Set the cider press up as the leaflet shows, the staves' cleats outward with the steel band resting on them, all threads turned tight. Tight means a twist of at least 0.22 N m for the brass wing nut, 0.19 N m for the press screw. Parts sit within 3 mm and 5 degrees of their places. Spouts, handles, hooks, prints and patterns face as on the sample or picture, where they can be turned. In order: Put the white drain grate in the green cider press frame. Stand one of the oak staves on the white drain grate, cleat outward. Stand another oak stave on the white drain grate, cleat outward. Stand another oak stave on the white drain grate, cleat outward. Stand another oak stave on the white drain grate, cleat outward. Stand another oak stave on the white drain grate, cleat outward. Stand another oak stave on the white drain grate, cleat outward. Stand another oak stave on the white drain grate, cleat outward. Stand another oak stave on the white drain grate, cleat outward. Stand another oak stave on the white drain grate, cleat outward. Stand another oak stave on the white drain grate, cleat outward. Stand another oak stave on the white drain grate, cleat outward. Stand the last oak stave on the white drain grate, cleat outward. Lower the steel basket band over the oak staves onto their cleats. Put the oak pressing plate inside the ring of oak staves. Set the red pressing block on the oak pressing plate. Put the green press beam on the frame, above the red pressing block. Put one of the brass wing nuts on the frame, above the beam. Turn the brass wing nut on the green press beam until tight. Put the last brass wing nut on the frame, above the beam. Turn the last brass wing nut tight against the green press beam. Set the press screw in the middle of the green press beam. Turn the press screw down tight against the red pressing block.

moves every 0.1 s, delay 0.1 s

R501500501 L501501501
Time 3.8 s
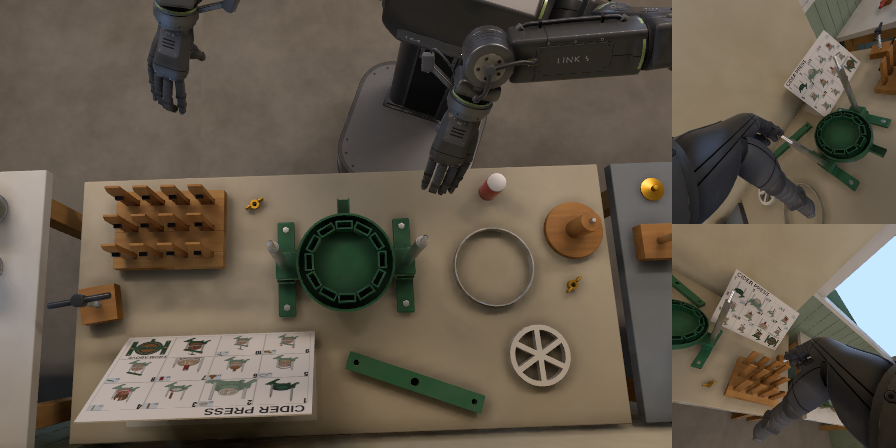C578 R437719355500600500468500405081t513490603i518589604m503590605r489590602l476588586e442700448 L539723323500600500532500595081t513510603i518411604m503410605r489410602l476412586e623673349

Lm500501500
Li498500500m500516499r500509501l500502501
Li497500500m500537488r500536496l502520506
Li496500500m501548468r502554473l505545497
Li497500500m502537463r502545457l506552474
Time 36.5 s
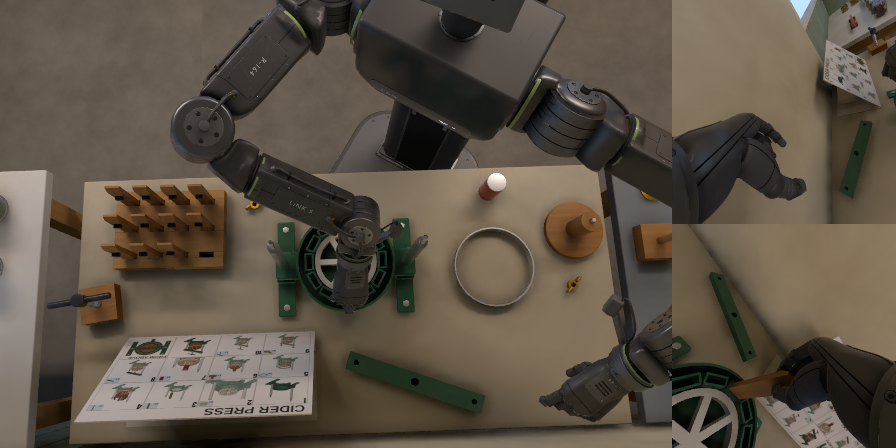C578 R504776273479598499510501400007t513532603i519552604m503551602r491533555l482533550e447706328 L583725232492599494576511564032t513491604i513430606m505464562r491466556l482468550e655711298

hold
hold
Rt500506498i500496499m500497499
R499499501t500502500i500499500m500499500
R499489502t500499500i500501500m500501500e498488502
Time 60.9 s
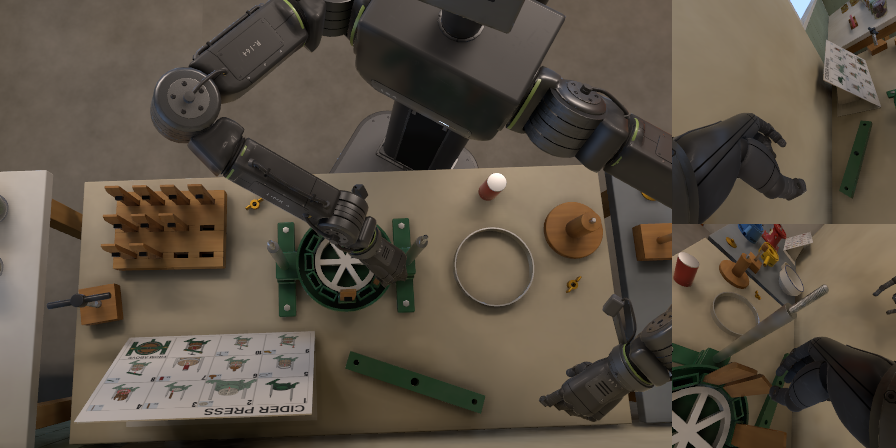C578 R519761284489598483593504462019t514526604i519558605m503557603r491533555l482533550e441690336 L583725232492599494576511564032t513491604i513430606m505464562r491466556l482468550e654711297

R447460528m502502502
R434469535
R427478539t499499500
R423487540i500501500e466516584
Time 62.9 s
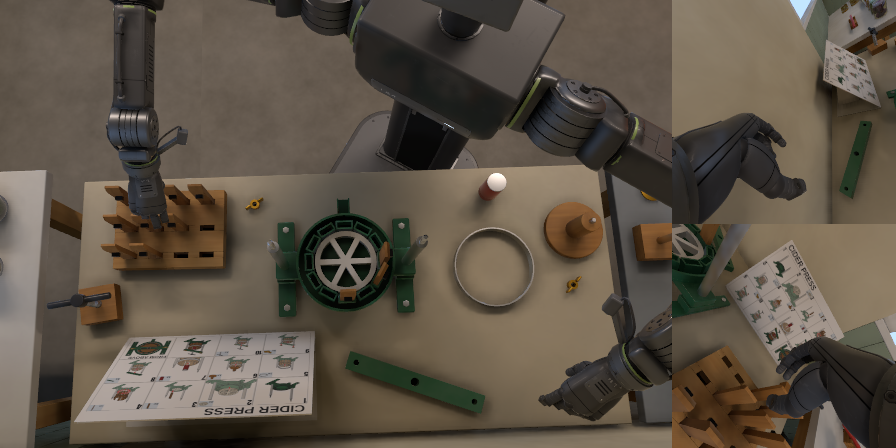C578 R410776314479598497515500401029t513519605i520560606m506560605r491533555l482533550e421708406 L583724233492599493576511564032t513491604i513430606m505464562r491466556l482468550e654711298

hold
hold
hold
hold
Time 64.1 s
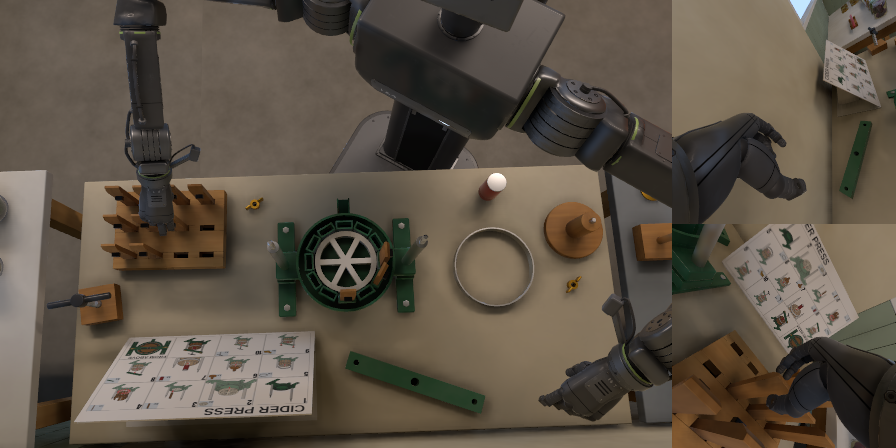C578 R409792314479598498510500400029t513519605i520560606m506560605r491533555l482533550e420711401 L583724233492599494576511564032t513491604i513430606m505464562r491466556l482468550e654711298

R501509501
hold
hold
hold
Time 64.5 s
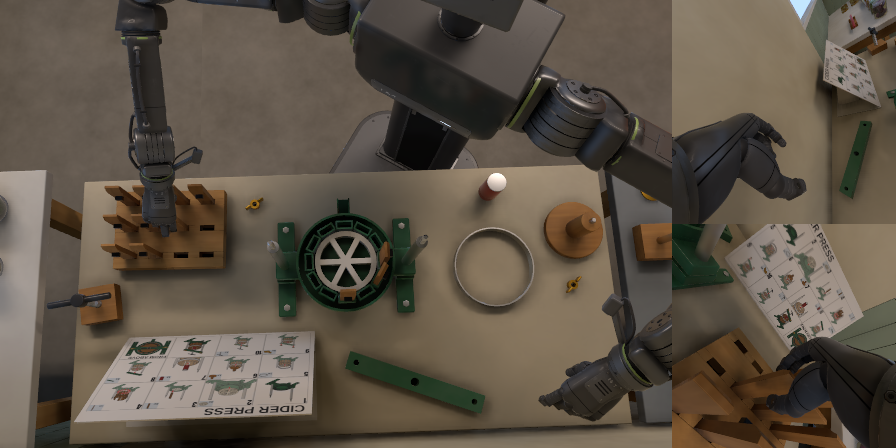C578 R410794314479598498510500400029t513519605i520560606m506560605r491533555l482533550e420712400 L583724233492599494576511564032t513491604i513430606m505464562r491466556l482468550e654711298

Rt500505500i498498500m499498500
Rt500507500i499496500m499495499
Rt501510498i500495499
Rt501510498i501495499m499495498
Rt501510498i500495499m499495498
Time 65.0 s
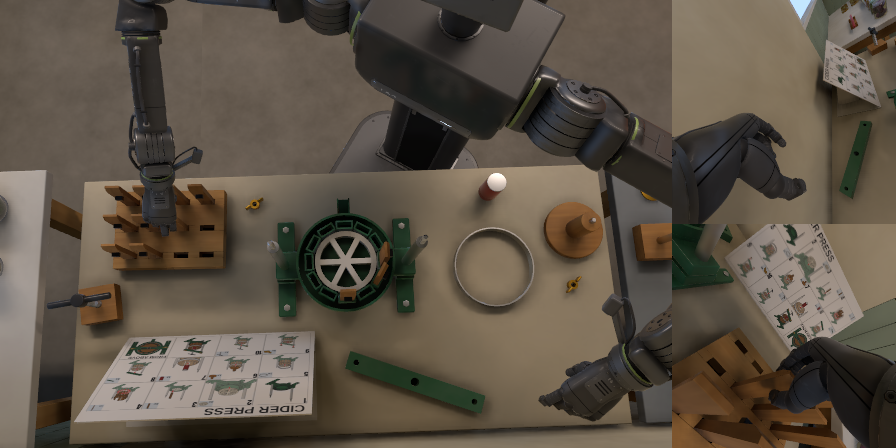C578 R410794314479598498510500400014t513528603i519555605m504555604r491533555l482533550e420712400 L583724233492599494576511564032t513491604i513430606m505464562r491466556l482468550e654711298

Rt501508498i500495499m499495498
Rt501508498i499495499m500496498
Rt501510497m500496498
Rm500496498
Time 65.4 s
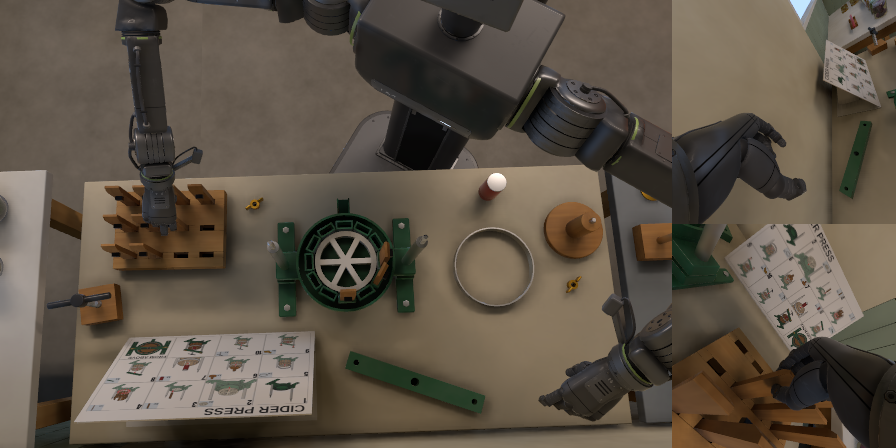C578 R410794314479598498510500400008t514533603i519553605m504552603r491533555l482533550e420712400 L583724233492599494576511564032t513491604i513430606m505464562r491466556l482468550e654711298

hold
Ri500495498m500495498
hold
hold
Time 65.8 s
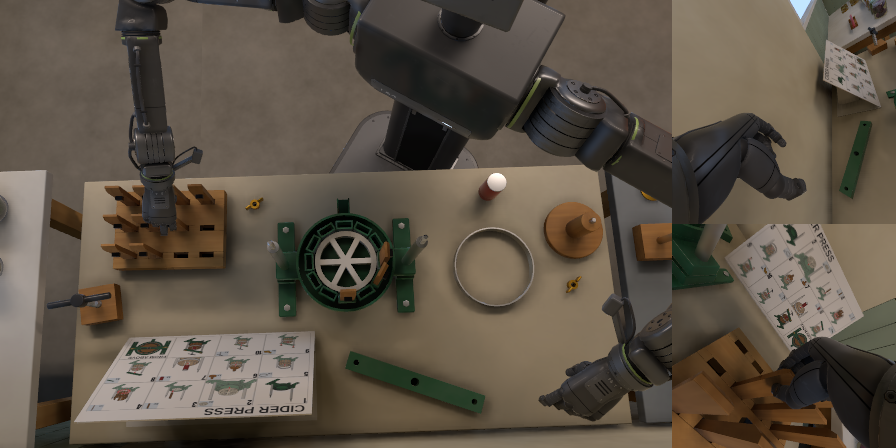C578 R410794314479598498510500400007t514533603i519553605m503552603r491533555l482533550e420712400 L583724233492599494576511564032t513491604i513430606m505464562r491466556l482468550e654711298

R500489500
R501477500
R502466500
R505462501500498500500
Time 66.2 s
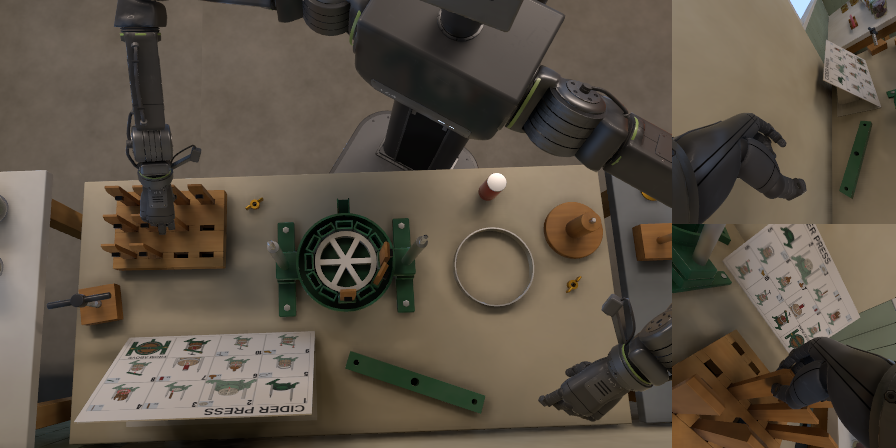C578 R410789314479598498510500400007t514533603i519553604m503552603r491533555l482533550e420710403 L583724233492599494576510564032t513491604i513430606m505464562r491466556l482468550e654711298

R518462500500491500500
R533464499500483500500
R552466497500472500500
R567469497500463500500
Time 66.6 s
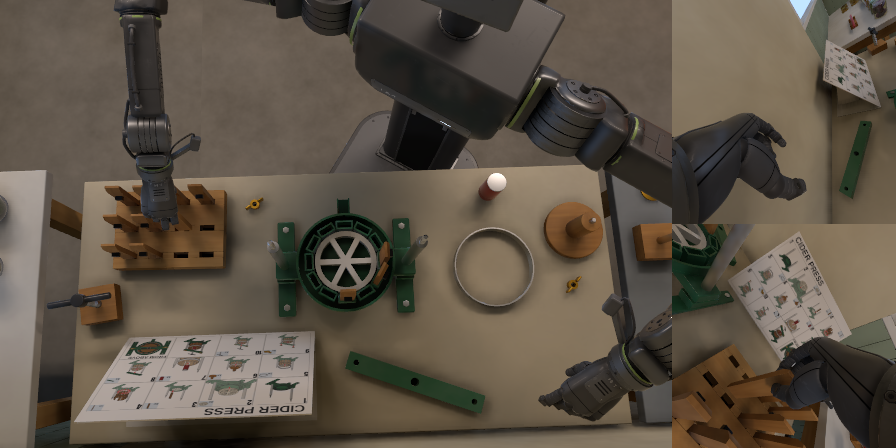C578 R418777313479598495525500403007t514533603i519553604m503551603r491533555l482533550e422708407 L583724233492599494576510564032t513491604i513430606m505464562r491466556l482468550e654711298

R576472496500458500500
R581475496500456499500
R582478495500456499500
R583480495500455499500
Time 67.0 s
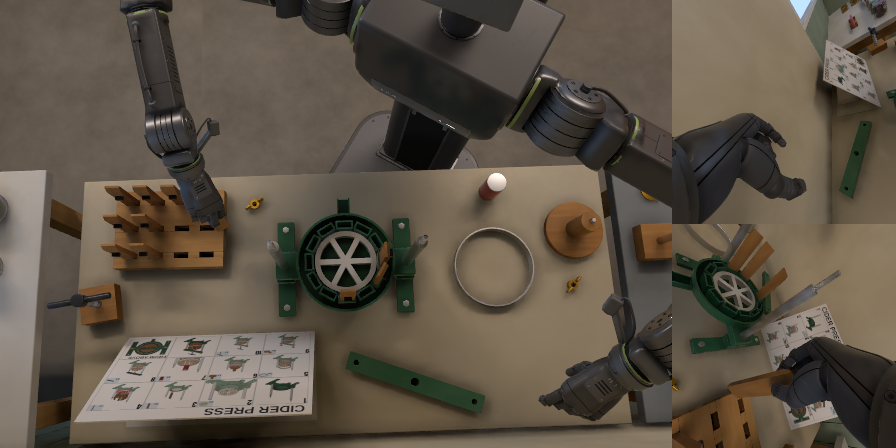C578 R443768312483598486566500425007t514533603i519553604m503551603r491533555l482533550e421707405 L583724233492599493576510564032t513491604i513430606m505464562r491466556l482468550e654711297

R584482494500455499500e493489455
R584484493500455499500e494487445
R584486492500455499500e497486435
R584489491500455499500
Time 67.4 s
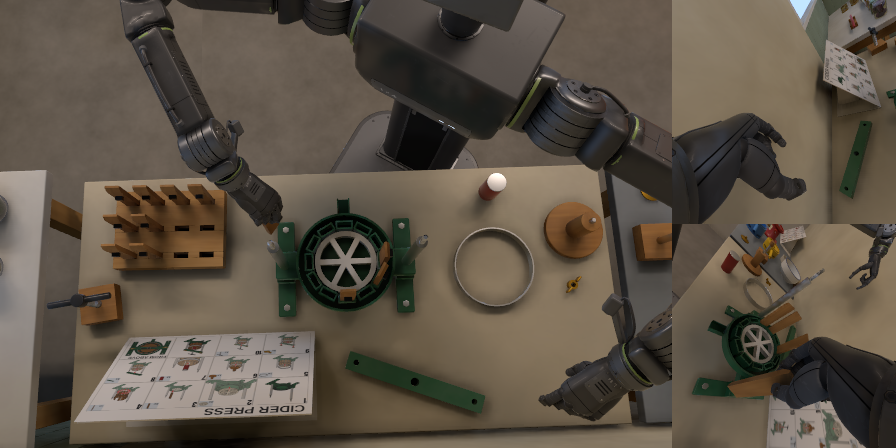C578 R470762310492598480594501466007t514533603i519553604m503551603r491533555l482533550e419703389 L583725233492599493576510564032t513491604i513430606m505464562r491466556l482468550e654711298

R585492489500455499500
R585495488500455499500
R585499487500454499500e527501407
R582503486500455499500e537506407
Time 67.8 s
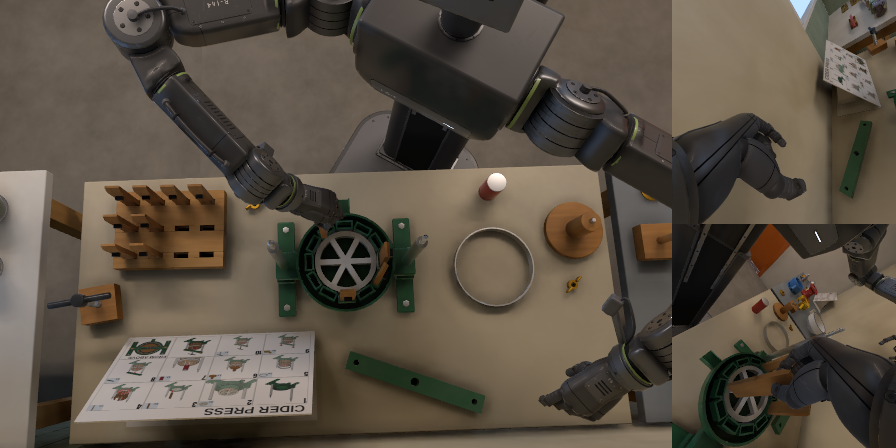C578 R497759306502598479599501515007t514533603i519553604m503551603r491533555l482533550e424702361 L583724233492599493576510564032t513491604i513430606m505464562r491466556l482468550e654711297

R571509488500458499500e542511418
R557515490500464499500 Le500499500
R537521494500475499500
R520523498499485499500
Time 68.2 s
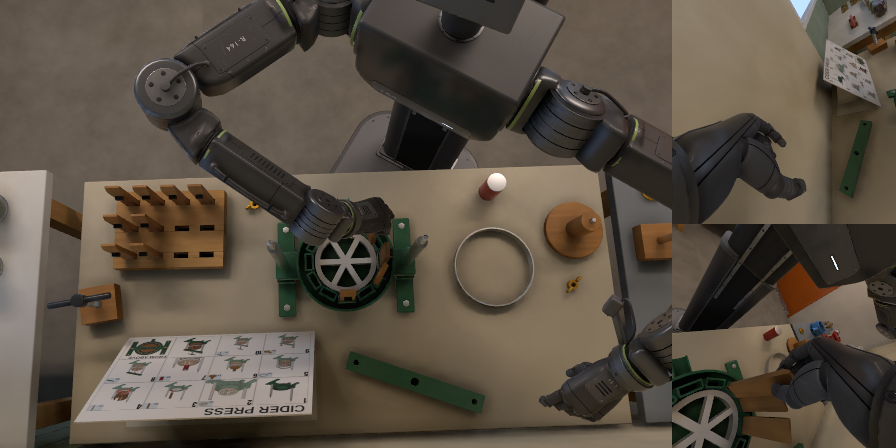C578 R517763302511598482584500554007t514533603i519553604m503551603r491533555l482533550e436705338 L583725232492599494576510564032t513491604i513430606m505464562r491466556l482468550e654711297

R508519501
hold
R500505501
hold
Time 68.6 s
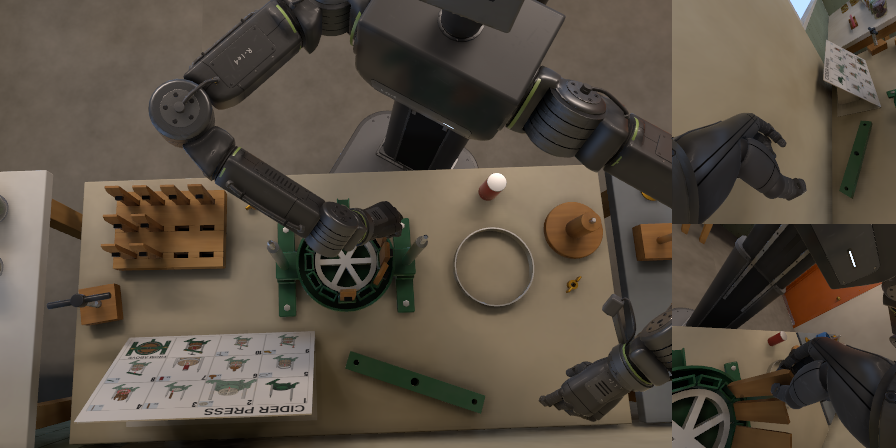C578 R519768302513598482581500559007t514533603i519553604m503551603r491533555l482533550e438708336 L583724233492599494576511564032t513491604i513430606m505464562r491466556l482468550e654711298

hold
hold
R500500502500498501500
R500500502499496503500
R500501502499495503500
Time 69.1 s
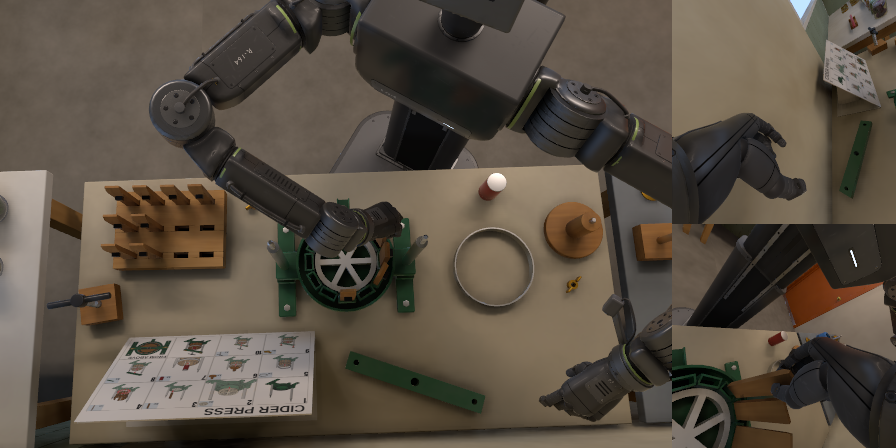C578 R519768302512598482580501561007t514533603i519553604m503551603r491533555l482533550e439708335 L583725233492599494576511564032t513491604i513430606m505464562r491466556l482468550e654711298

R500503502
R500505501
R500506501
R500507501
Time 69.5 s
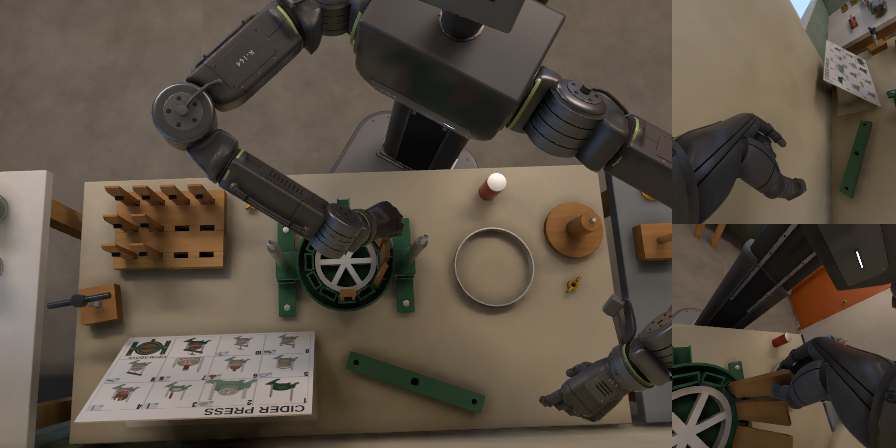C578 R519769302511598482578503563007t514533603i519553604m503551603r491533555l482533550e440708334 L583725232492599494576511564032t513491604i513430606m505464562r491466556l482468550e654711298

R500508502
R500508502
R500508502
R500508501
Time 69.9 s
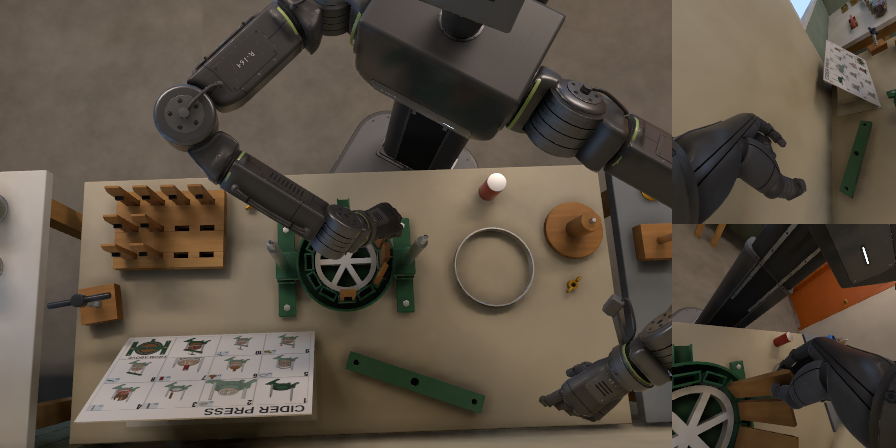C578 R519771303511598482578503563007t514533603i519553604m503551603r491533555l482533550e440710334 L583725232492599494576511564032t513491604i513430606m505464562r491466556l482468550e654711298

R499508501
R499509501
R499509502
R500508502
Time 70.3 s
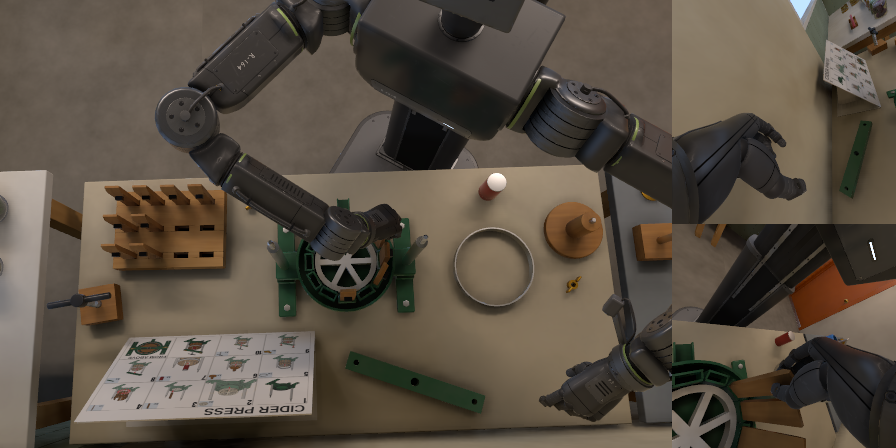C578 R519774303511598482578503563007t514533603i519553604m503551603r491533555l482533550e440711334 L583725232492599494576511564032t513491604i513430606m505464562r491466556l482468550e654711298

R500508501
R500508501
R500508501
R500508501
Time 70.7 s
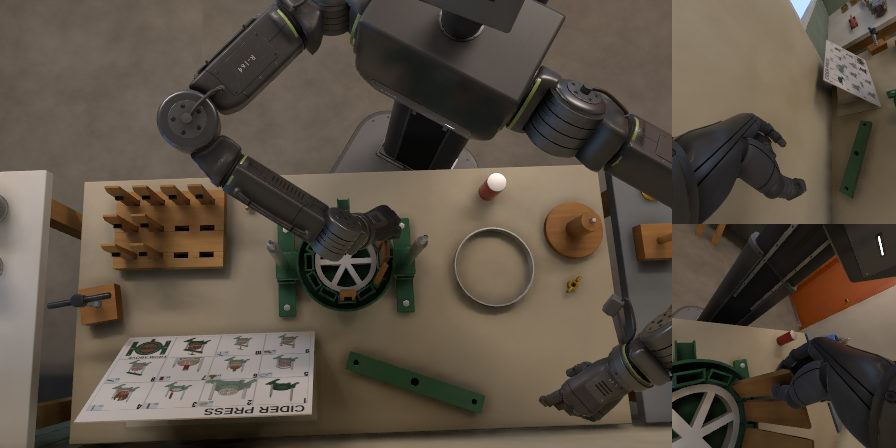C578 R519776303511598482578503563007t514533603i519553604m503551603r491533555l482533550e440713334 L583725232492599494576511564032t513491604i513430606m505464562r491466556l482468550e654711298

hold
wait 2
Rt500507498i500496499m500497499
R500500501t500502500i500499500m500499500
R500490501t500499500i500501500m500501500
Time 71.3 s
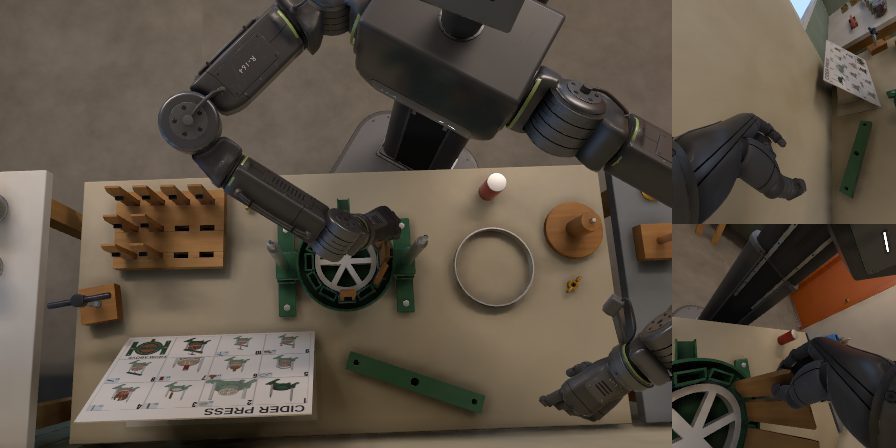C578 R519777302511598482578503563008t514532604i519553604m503551603r491533555l482533550e440714334 L583725233492599494576511564032t513491604i513430606m505464562r491466556l482468550e654711298

R500478501t500499500i500501500e498485501
R499468502500502500500t500498500i500502500m500502500e496478503
R495464503500506500500t500498500i500503500m500503500
R483467505500513500500t500493500i500505500m500506501
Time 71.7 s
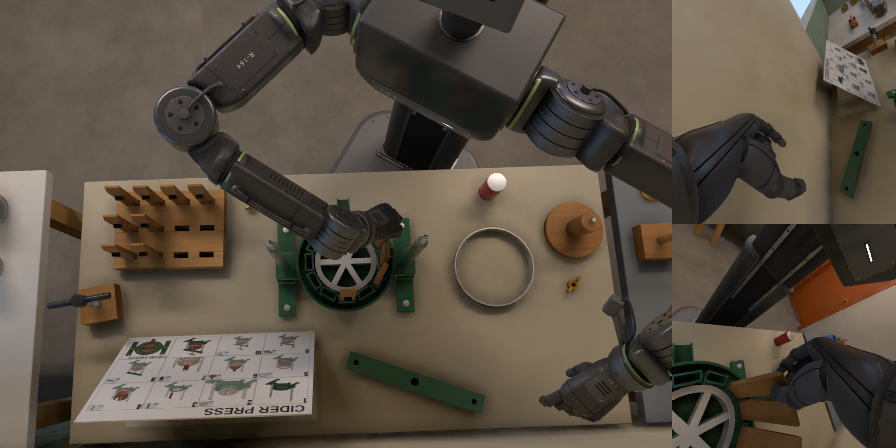C578 R519769303510598482579503561012t514530604i519555605m503554603r491533555l482533550e439708335 L583725232492599494576511564032t513491604i513430606m505464562r491466556l482468550e655711298

R467472507500521500500t499491500m501505501
R447480511500529500500t499491501i501502501m501503502e463482558
R432486514500534500500m502502502e460486574
R423491517500537499500m501501501e463491586
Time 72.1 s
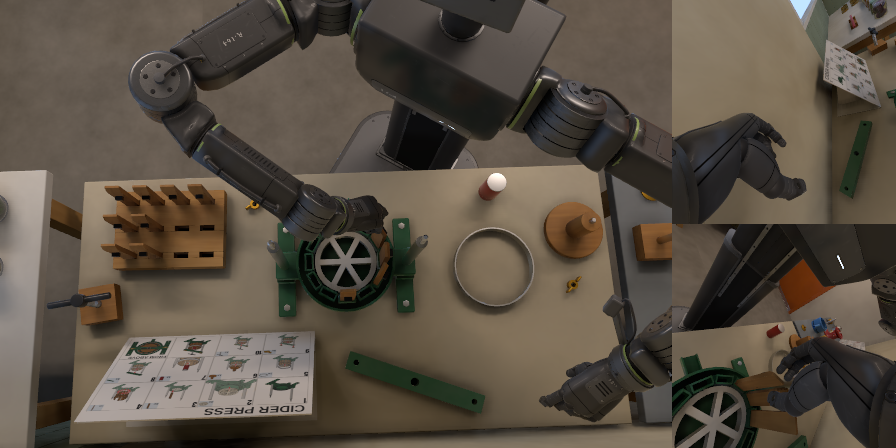C578 R504761305505598479593503537026t513521604i520559605m504559605r491533555l482533550e428702351 L583725232492599494576511564032t513491604i513430606m505464562r491466556l482468550e655711298

R419495517500539499500t500498500e471497590
R417499516500539499500e480502589
R416502513501539500500t500499500i500501500e489504581
R415505509501539500500
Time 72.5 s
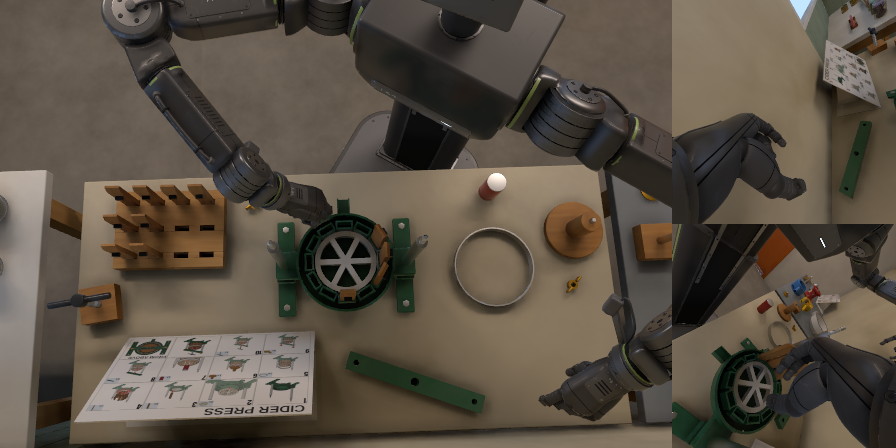C578 R478759309497598479600502494028t513519605i520559606m505559605r491533555l482533550e419702380 L583724233492599494576511564032t513491604i513430606m505464562r491466556l482468550e654711298

R415507505500539500500
R415509501500539500500
R414511498500539500500
R414514493500540501500
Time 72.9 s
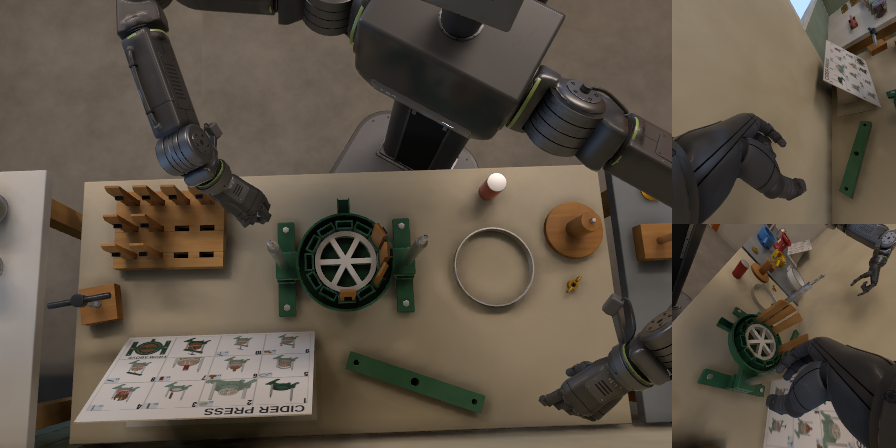C578 R450762309490598482588501452028t513519605i520560606m505559605r491533555l482533550e420705397 L583724233492599494576511564032t513491604i513430606m505464562r491466556l482468550e654711298

R415516489500540501500e502502510
R416518486500540501500e500500499
R417519484500539501500e498500489
R418522482499540501500e497502482
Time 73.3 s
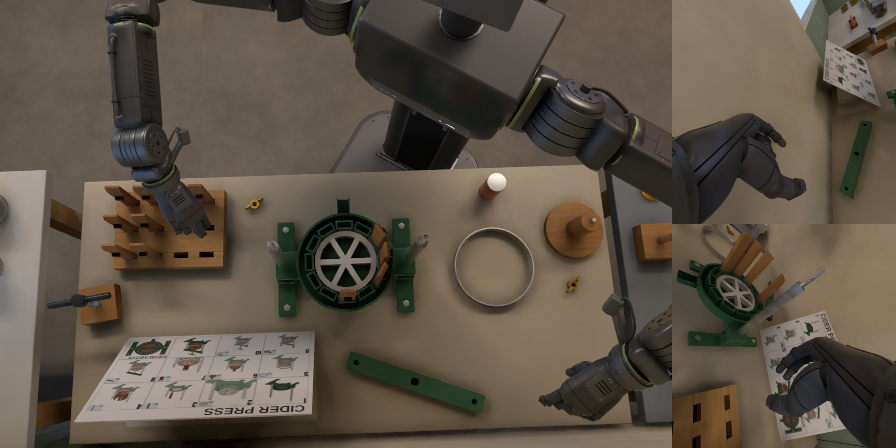C578 R423767305484598489559501419028t513519605i520560606m505559605r491533555l482533550e420706398 L583724233492599493576511564032t513491604i513430606m505464562r491466556l482468550e654711298

R421524482499539501500e497502476
R432527484499536502500
R446528487499531502500
R466529492500522502500
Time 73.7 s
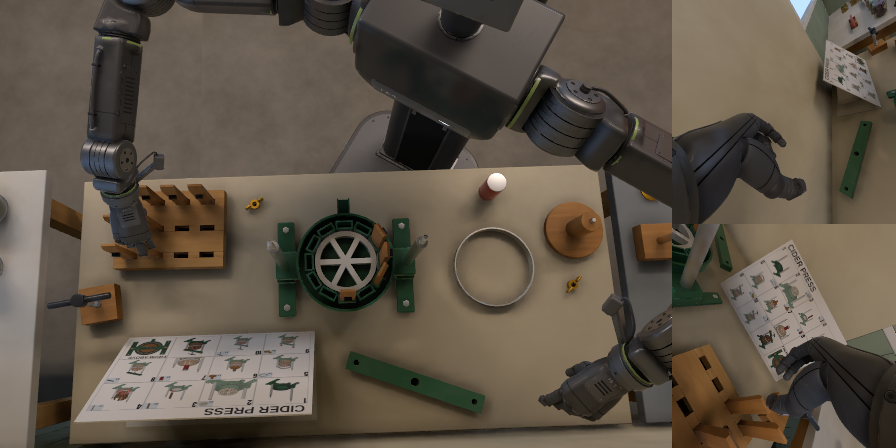C578 R400775299480598496522500402028t513519605i520560606m505559605r491533555l482533550e419707391 L583724233492599493576511564032t513491604i513430606m505464562r491466556l482468550e654711298

R482528496500513502500
R493521498
R498513499500503501500
R500506500
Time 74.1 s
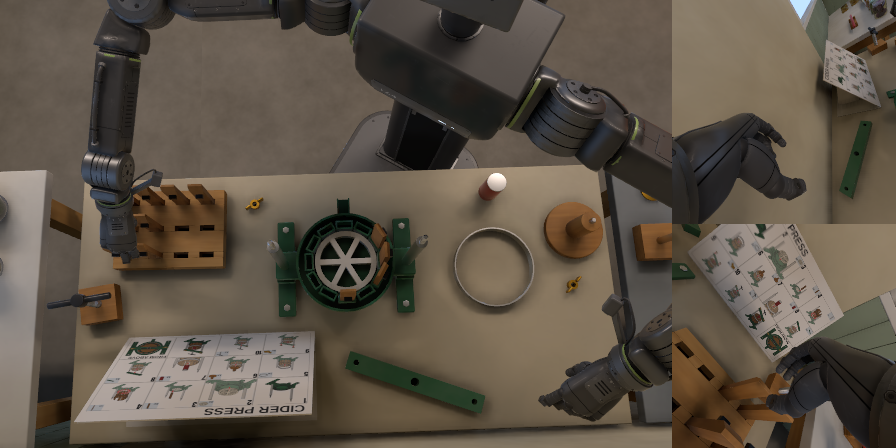C578 R395782298479598498510501401028t513519605i520560606m505559605r491533555l482533550e419709387 L583724233492599494576511564032t513491604i513430606m505464562r491466556l482468550e654711298

hold
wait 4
R501500500
hold
hold
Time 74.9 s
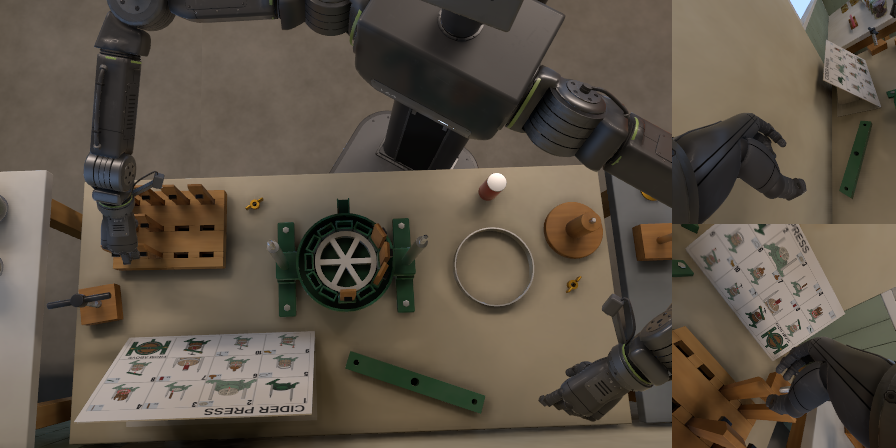C578 R396782298479598499510501400028t513519605i520560606m505559605r491533555l482533550e419709387 L583724233492599494576510564032t513491604i513430606m505464562r491466556l482468550e654711298

hold
R500509501
R500517501
R500524501
R500527501
